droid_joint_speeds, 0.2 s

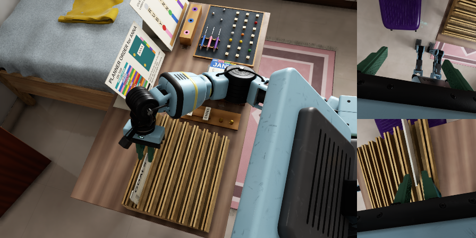R joints 108 22 -59 74 -92 95 -42, 609 -83 179, -1 40 -91, 100 1 0, 22. L joints 8 136 58 112 139 -95 56, 370 225 389, 0 0 -100, 0 -100 0, 110. Torso joints 365. Base. Camera 356 151 1036, 20 -40 -89, -95 -29 -9

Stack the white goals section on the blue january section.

[0.02, -0.02, -0.02, -0.03, 0.00, 0.03, 0.00, 1.00, 0.00, 0.00, 0.00, 0.00, 0.00, 0.00, 0.00, 0.00, 0.000, 0.000, 0.000, 0.00]
